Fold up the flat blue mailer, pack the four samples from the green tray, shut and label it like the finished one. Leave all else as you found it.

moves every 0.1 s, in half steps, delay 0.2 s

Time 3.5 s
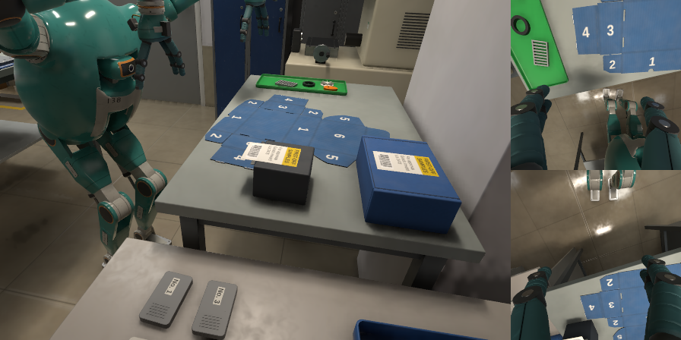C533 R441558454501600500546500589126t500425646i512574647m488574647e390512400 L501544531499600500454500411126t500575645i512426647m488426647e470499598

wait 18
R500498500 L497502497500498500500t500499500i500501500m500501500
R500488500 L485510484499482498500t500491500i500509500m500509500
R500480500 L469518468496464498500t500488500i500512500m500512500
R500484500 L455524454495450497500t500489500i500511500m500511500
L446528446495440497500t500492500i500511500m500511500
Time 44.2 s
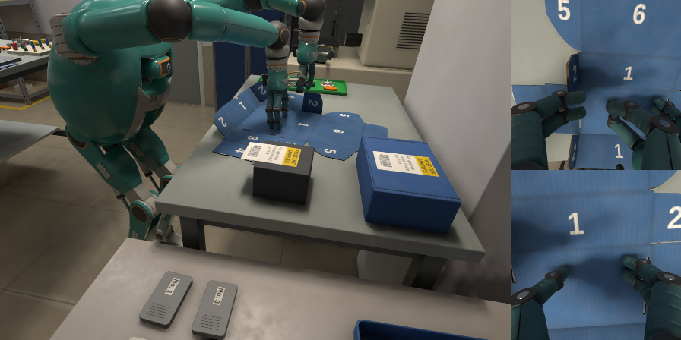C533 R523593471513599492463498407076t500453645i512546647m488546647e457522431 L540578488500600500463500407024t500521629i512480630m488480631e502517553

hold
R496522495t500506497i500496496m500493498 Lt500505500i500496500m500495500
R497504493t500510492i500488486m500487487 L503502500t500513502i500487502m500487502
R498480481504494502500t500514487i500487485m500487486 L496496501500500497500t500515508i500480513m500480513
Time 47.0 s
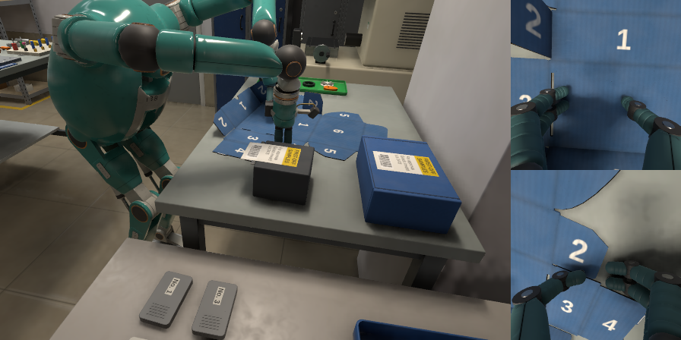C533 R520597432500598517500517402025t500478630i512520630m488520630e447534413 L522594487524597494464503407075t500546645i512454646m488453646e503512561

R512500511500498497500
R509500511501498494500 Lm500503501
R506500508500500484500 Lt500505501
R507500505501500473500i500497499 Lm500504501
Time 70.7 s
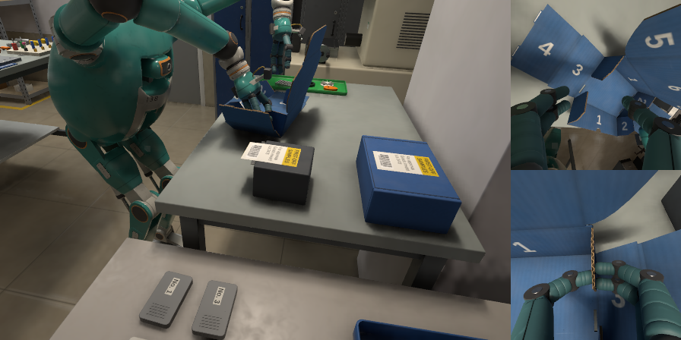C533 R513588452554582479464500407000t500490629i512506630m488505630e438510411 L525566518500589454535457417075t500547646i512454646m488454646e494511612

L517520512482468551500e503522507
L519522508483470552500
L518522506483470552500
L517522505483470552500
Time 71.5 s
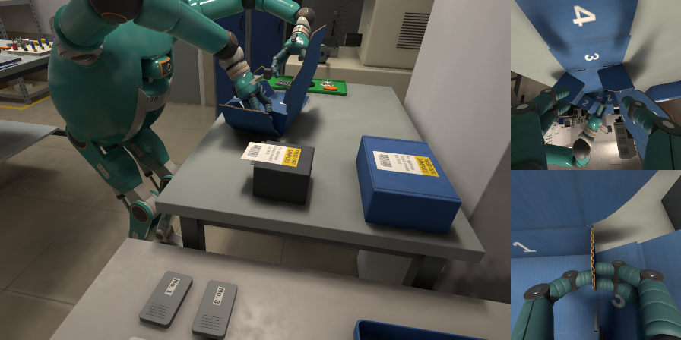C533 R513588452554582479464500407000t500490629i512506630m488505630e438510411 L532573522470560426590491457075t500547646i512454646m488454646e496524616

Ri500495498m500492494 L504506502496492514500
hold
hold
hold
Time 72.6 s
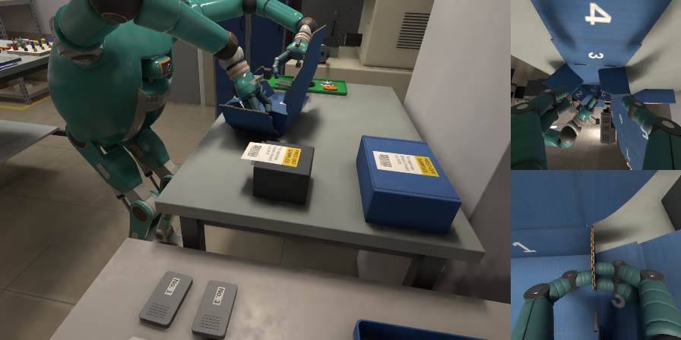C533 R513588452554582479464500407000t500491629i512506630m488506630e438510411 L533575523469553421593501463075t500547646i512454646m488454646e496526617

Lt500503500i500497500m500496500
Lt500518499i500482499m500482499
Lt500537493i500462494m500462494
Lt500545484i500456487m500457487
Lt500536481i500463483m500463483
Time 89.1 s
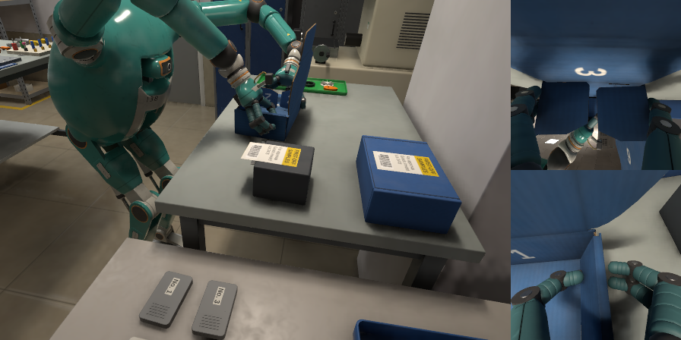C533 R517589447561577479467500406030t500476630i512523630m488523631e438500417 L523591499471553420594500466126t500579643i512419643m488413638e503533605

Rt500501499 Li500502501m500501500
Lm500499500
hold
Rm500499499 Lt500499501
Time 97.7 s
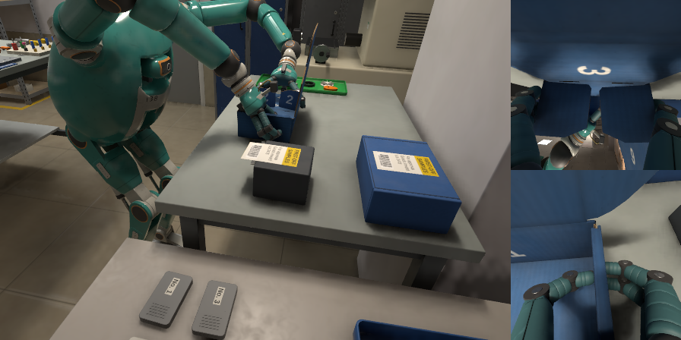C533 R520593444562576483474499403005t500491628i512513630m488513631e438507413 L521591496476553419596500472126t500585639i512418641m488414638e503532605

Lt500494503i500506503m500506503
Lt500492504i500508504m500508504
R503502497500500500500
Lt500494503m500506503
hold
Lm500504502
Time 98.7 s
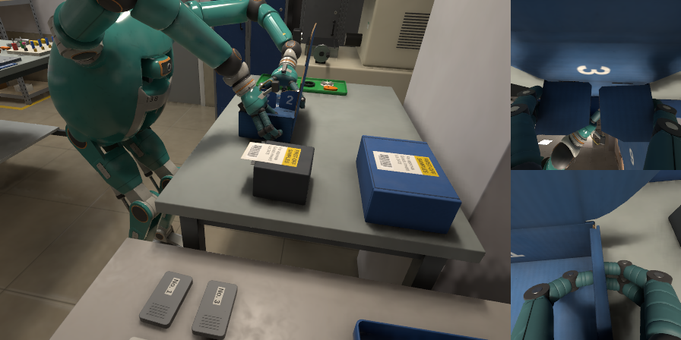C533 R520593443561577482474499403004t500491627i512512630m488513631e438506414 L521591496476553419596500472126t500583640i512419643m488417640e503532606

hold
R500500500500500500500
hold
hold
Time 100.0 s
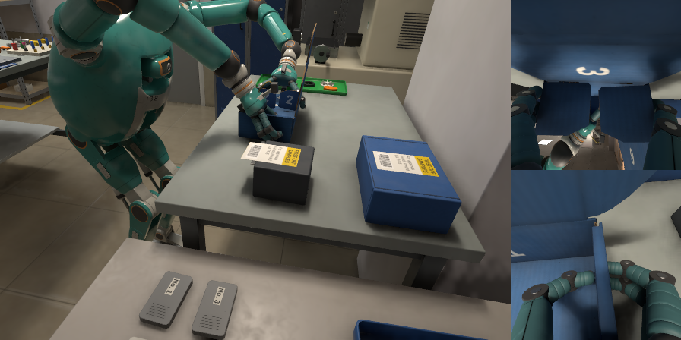C533 R520594444562577483474499403011t500489628i512517631m488517632e438508413 L521591496476553419596500472126t500585639i512418642m488415639e503532606

Ri500498499 Lt500502499i500497498
Li500496498
Lm500501500
Ri500497499
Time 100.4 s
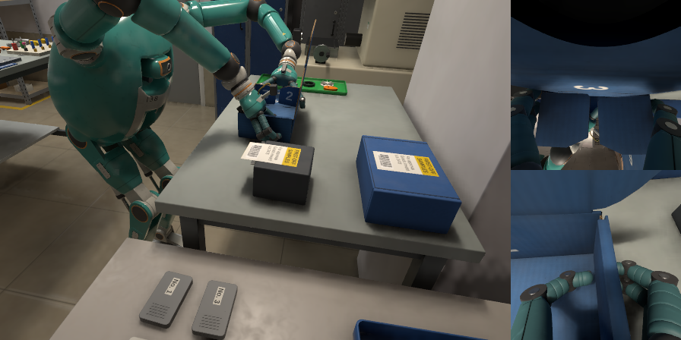C533 R520595444563576482474499403012t500488627i512517630m488516630e438508413 L521591496476553419596501472126t500586639i512416640m488414640e503532605

R502502499500500500500 Li500501500
Rm500499501
R502502499 Li500501501
Ri500497498
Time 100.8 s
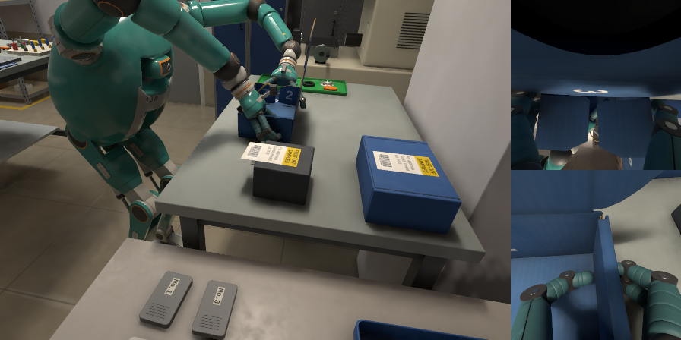C533 R520595444561577482474498404012t500488627i512517630m488516631e439508414 L521591496476553419596500472126t500586639i512414639m488415640e503532605

hold
hold
R500510497502498496500 Li500501500
R499520493502496493500 Li500502500m500501501
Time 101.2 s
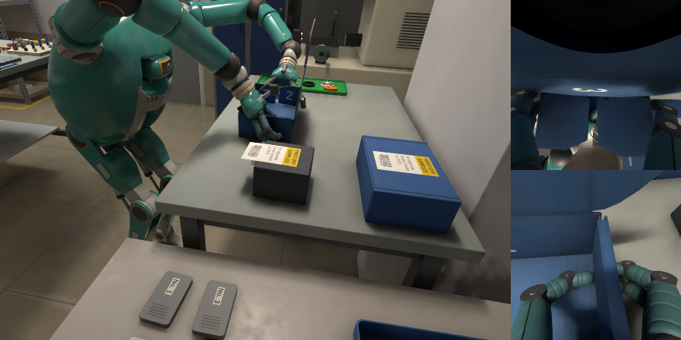C533 R520595444562576482474498404011t500488627i512516630m488516631e438508413 L521591496476553419596500472126t500586639i512414640m488415640e503532605

R498520494502496493500
hold
Ri500496498
R498520494 Li500502501
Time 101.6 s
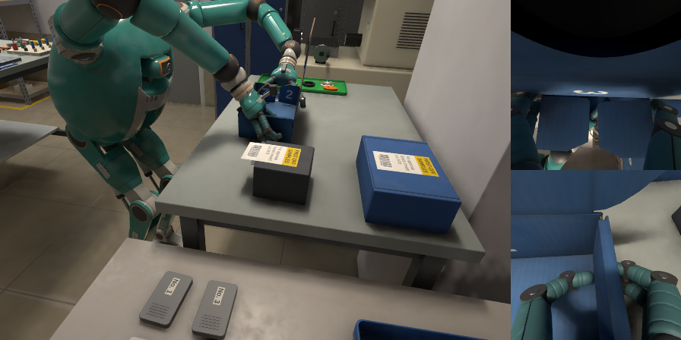C533 R520595444564575482475499403011t500488627i512516630m488516630e438509412 L521591496476553419596500472126t500586639i512415639m488415640e503532605

Rt500495501i500500499m500504502 Lt500503498i500498499m500497498
R498512494t500487501i500508499m500512501 Lt500512490i500487492m500488491
R498500494t500488502i500510500m500514501 Lt500513489i500483488m500485490
R499492493t500492501i500510500m500513501 Li500487491
R501484494i500503501m500509500 Li500495497
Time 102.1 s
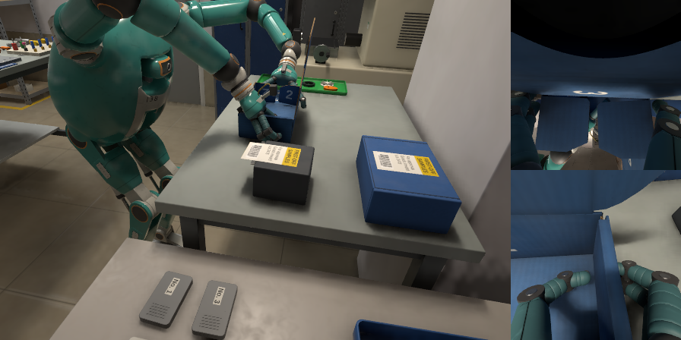C533 R520595444564575483475499403024t500480628i512520629m488520630e438509412 L521591496476553419596501472126t500593634i512407635m488408636e503532605

R499478498i500500501m500499500 Li500498499
R500478500m500496500e491482502
R501480502m500495500
R498480501
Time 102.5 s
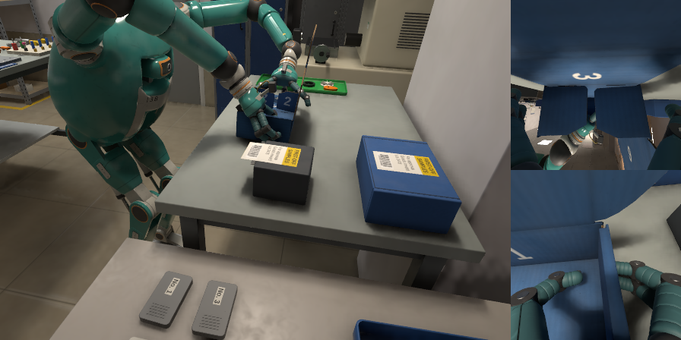C533 R520592443565574484475500403036t500474629i512526630m488529631e435507411 L521591496476553419596500472126t500600628i512399630m488400630e503532605

R477464503501502502500 L500500500i500501500
R454442509501502504500 L500498503
R440424518504506515500e450460489 L501496507
R439416526510514525500e457464494 L503494510
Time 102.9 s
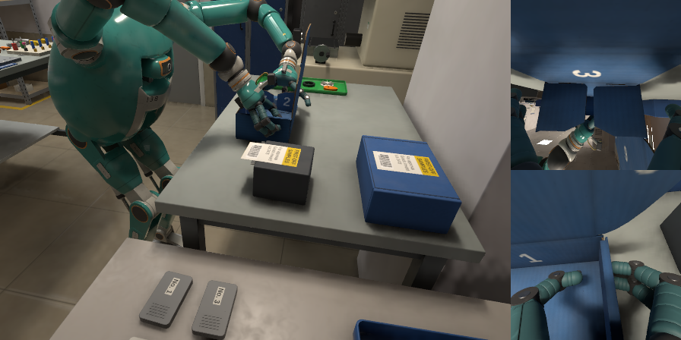C533 R517585443565574484475501403034t500474629i512525630m488525631e430501410 L521591496476553419596500472126t500600628i512400630m488400630e503532606

R466436535517530530500e500476516 L509482527
R497464541519546533500 L513470548
R516482546520556535500 L518458567504504492500
R523488548520558531500 L520448579508512481500
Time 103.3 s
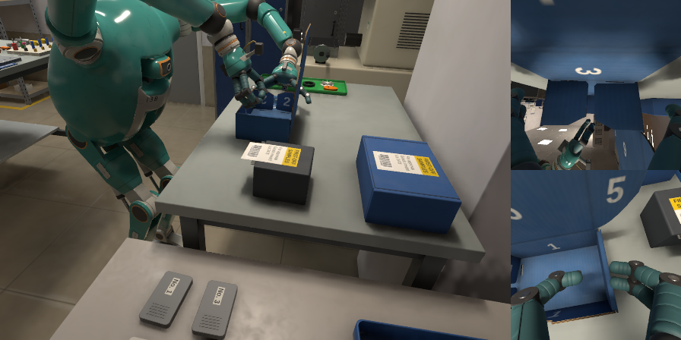C533 R506570449548586482459504409034t500474629i512525630m488525631e429495414 L522587501476553419596500472126t500600628i512402631m488400630e500530610

R524492545519554526500 L513446574510518468500
R521494539517550525500 L508454561513524459500
R518494529515542521500 L504464546513526456500
R515496521510530515500 L503472536513524459500
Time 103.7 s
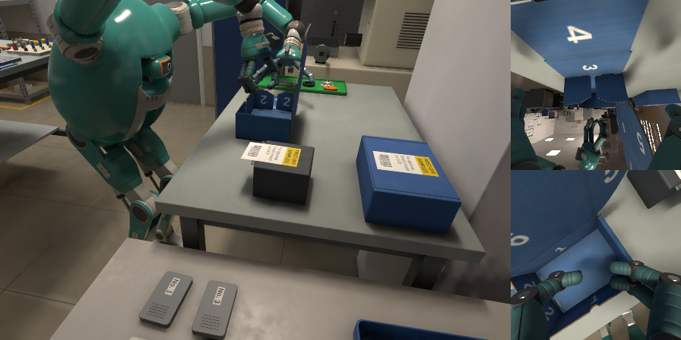C533 R510567460518597482424502435034t500474629i512525630m488525631e443496427 L526577517479562424591485462126t500600628i512402631m488400630e494522620

R507498512506516508500 L501478527510518468500
L499484518508512478500
L500490510506506488500
L500498503502502496500
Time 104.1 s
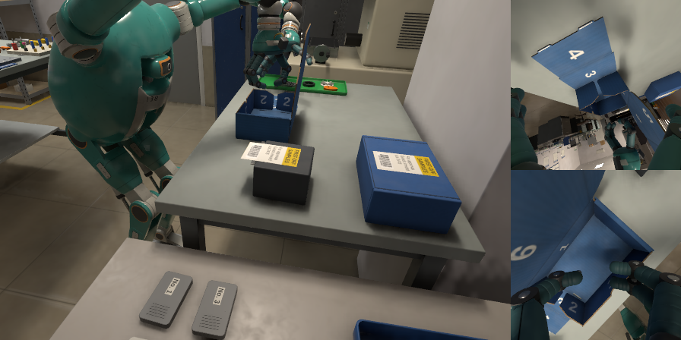C533 R512567464505599486413498451034t500474629i512525630m488525631e447498432 L527571525487573433577465446126t500600628i512402631m488400630e490518623

hold
hold
R500500500 L500500500
hold
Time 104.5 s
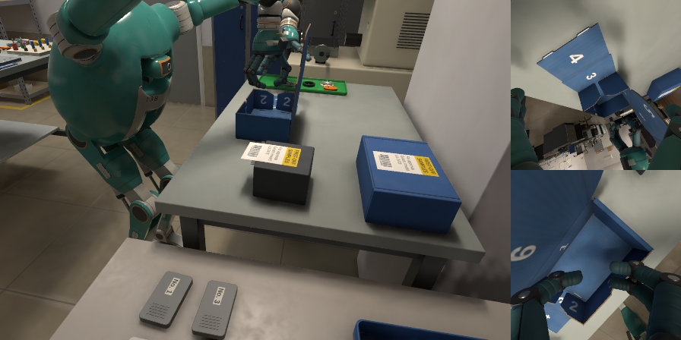C533 R512567464505599486413498450034t500474629i512525630m488525631e447498432 L527571525488574434574463445126t500600628i512402631m488400630e489518624

Lt500499501i500499500m500501501
Lt500494505i500505504m500507505
Lt500486512i500514510m500516511
Lt500479516i500521514m500522514
Lt500481513i500520512m500519512
Lt500488507i500513507
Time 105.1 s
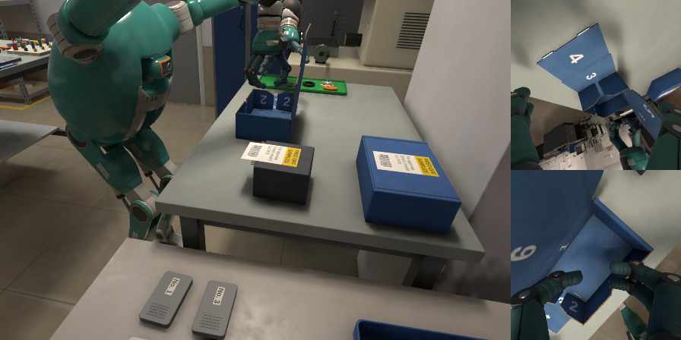C533 R512567464506599486413498450034t500474629i512525630m488525631e447498432 L527571525488574434574463445126t500587639i512413640m488414640e489518624

Lm500506503
hold
hold
R502518490500498500500t500492502i500508502m500508502 L498500501502508496500t500492500i500508500m500508500
R503538482500494500500t500489507i500517513m500516512 L500502503504516492500t500488500i500512500m500512500
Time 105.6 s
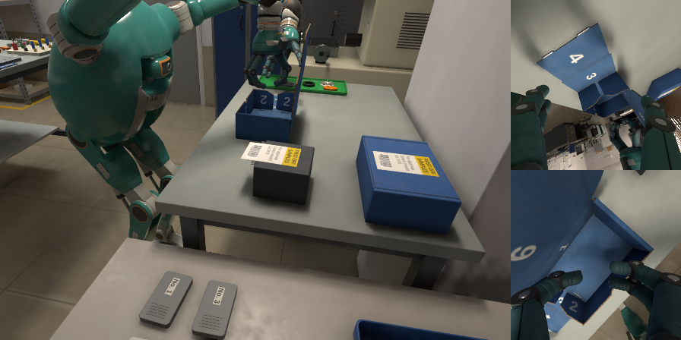C533 R512567464506599486413498450034t500474629i512525630m488525631e447498432 L527571525488574434575463445126t500575646i512426647m488426647e489518624

R503556482500494500500t500482515i500516514m500515514 L501502504507522489500t500489500i500511500m500511500
R503564487500494500500t500485513e509524492 L501502504508526488500t500491499i500511499m500510499
R502568493i500506505m500506505e510524497 L501502504507530487500t500493499i500511499m500510499e512492480
R500568497 L499502506507532484500t500494500i500511500m500510500
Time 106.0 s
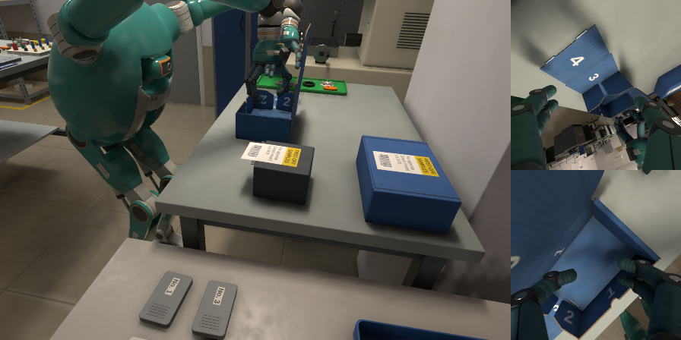C533 R513576460506599486415498447065t500459641i512542643m488541643e448503429 L527571526484577439564461434107t500563646i512438647m488438647e491518621

R500562500m500503501 L499502506507532484500t500494500i500512499m500512500
R498554501 L498504504509532485500t500493500i500513495m500512497
R500540500 L499504506509532485500t500492500i500513491m500511493
R500528500 L499502506509532485500t500492500i500514486m500513486
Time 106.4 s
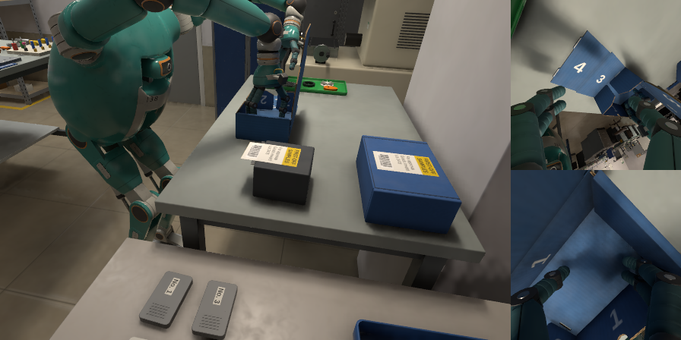C533 R513590460506599486416498446076t500453645i512546646m488546646e451509429 L526572528480583448541459419085t500555646i512453646m488452647e493517617

L499502506509532485500t500492497i500511489m500512487
R499518498t500499501m500499501 L501504504509532485500t500491493i500510493m500511491
L501504504510532484500t500491490i500509498m500510497
Rt500498501 L501504504510532484500t500487487i500506499m500506499
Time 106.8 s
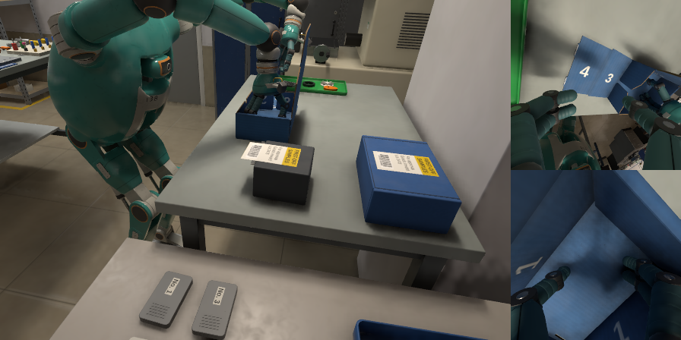C533 R513593460507599487416498446075t500454645i512546647m488547646e451510429 L526572529478588458514461409057t500545644i512470632m488469632e495516614

Rm500498502 L500504503507532484500t500489490i500505500m500505500
L501504504507532484500t500492495i500503500m500504500
Rt500497501 L499502506509532485500t500494498
L499504506509532485500t500495500e501488489
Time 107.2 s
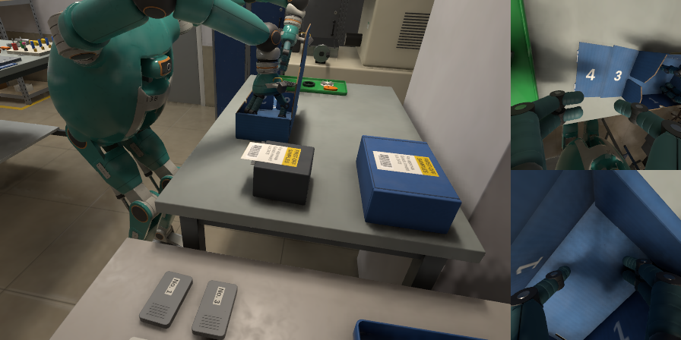C533 R513593460507599487416499446075t500454645i512546647m488547646e451510428 L526573531481593469487467407035t500530630i512478631m488477631e497515611

L501508504509532485500t500496500
Rt500497500 L501512504509532485500t500495499i500501499m500501499
Rt500497500 L501526504509530485500t500497500i500501500m500501500
Rm500498501 L501542504507526487500t500499499i500502499m500502499
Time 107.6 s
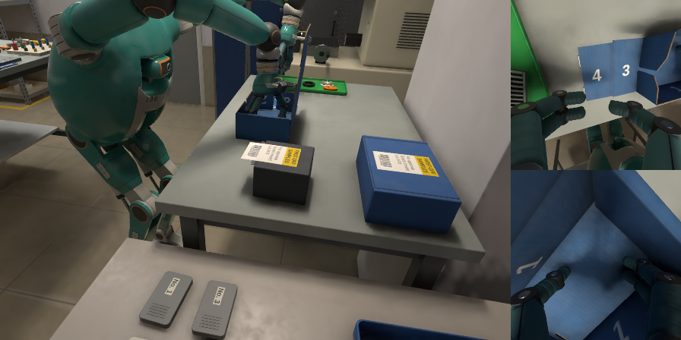C533 R513593460507599487416498446075t500454646i512546647m488546647e451510428 L525575532485597480460476412027t500524629i512479630m488479631e497514609

L501556502505516493500t500501500i500500501m500500501
Rt500496500 L503562500t500500501m500499500
L502558499
L500552500t500499500
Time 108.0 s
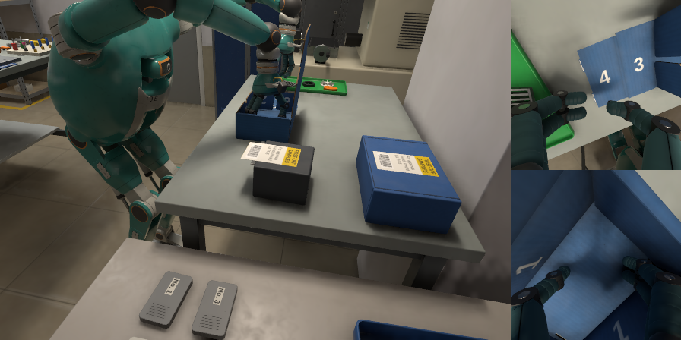C533 R513593460506599487416498446075t500454646i512546647m488546646e451510429 L525585533490599486445483418025t500522629i512480630m488480631e499518608

L503544500
L503536500e503506497
L503526500499500498500
Rt500496500 L502520499
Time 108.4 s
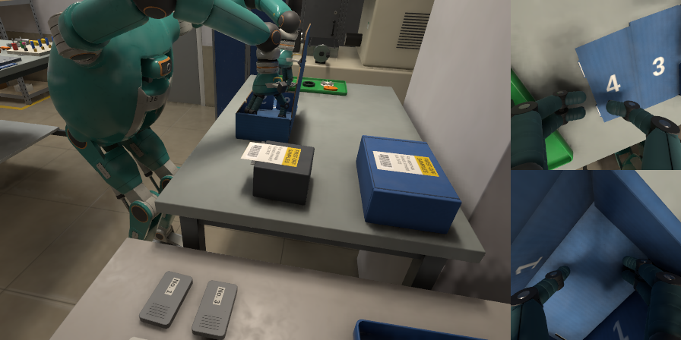C533 R513593460506599487416498446076t500453646i512546647m488546646e451510429 L525595533490599486445483418025t500522629i512480631m488479630e500521607

R500520500
L502504499
Li500499500
Lm500500501
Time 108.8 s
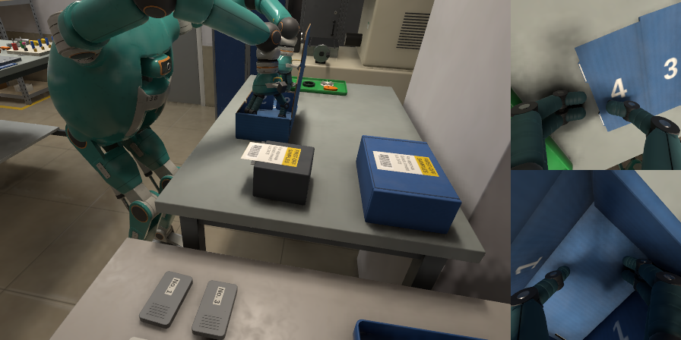C533 R513593460506599487416498446076t500453645i512546647m488546646e451510429 L525598533491599486445483418024t500522629i512480630m488480630e500521607

L500504497
R500528500 L497502490
R500534500 L493500482i500499501
Rt500495500 L495500481
R499534498m500498502 L497502484496500495500
L501500489490500488500i500502500
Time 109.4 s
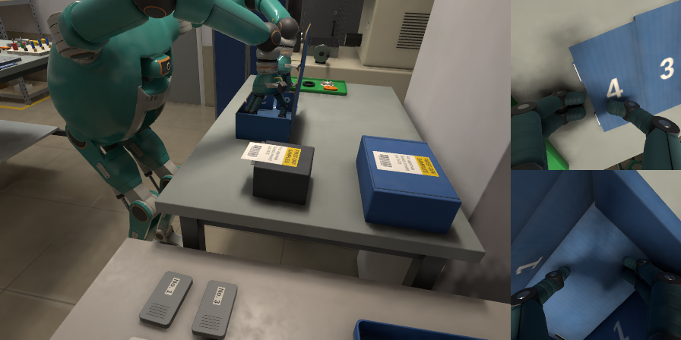C533 R513593460507599487416498446076t500454645i512546647m488547646e452510429 L524598531491599486445483418025t500522629i512479631m488480631e501521606

Rm500497502 L502498490484500480500
Rt500494500 L504498492479496474500i500506499
L504496492477488472500i500507498
L506496488485468481500i500509497
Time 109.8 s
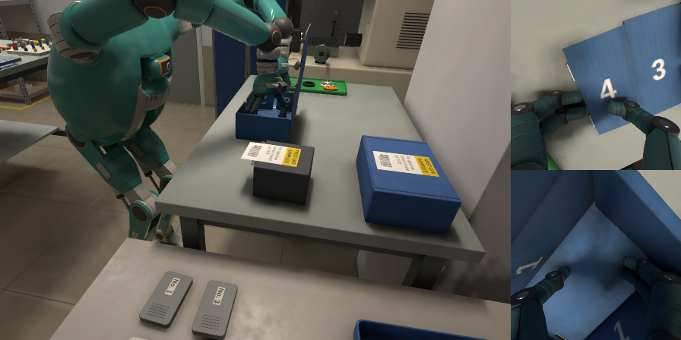C533 R513593460506599487416498446075t500454645i512546647m488547646e452510429 L524598530503598478444483419027t500522629i512474632m488480630e498521612

Rt500494501 L510496484489448493500
L511496486490442498500i500510496e504494489
Rt500493501m500497503 L512496490489446499500e502492490
Rm500496503 L511494494483454501500i500508496e497500505
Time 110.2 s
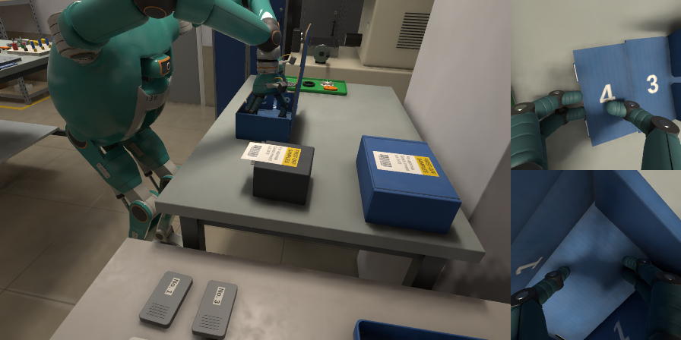C533 R513593460506599487416498446076t500454645i512546647m488547646e452510429 L525597529521594473468480407027t500522629i512477632m488478631e496520614

L510490497474462503500m500503499e486502527
L509486498462478513500i500506497m500504499
L504484499455494524500i500499501m500506498
Rm500497502 L505478496454504529500i500496502m500507498
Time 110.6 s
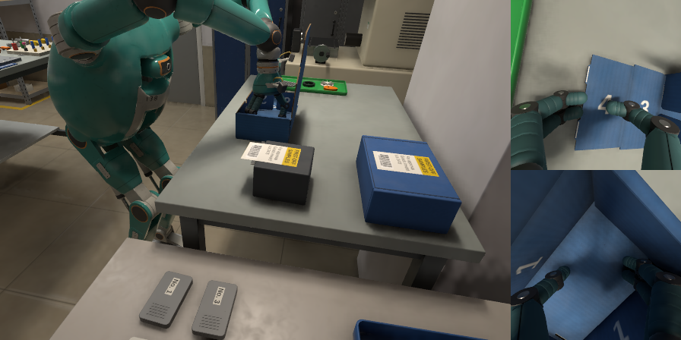C533 R513593460506599487416498446076t500453646i512546647m488546647e452510429 L527595529529590467499466406025t500522629i512484628m488475632e493521620

Rt500493500 L505474491460510530500i500495502m500508498
Rt500499500i500498500m500498500 L503470482470516524500m500508498
Rt500504500i500495500m500496500 L501468476481520518500m500509498
Rt500505500m500495500 L499474473487526513500i500498501
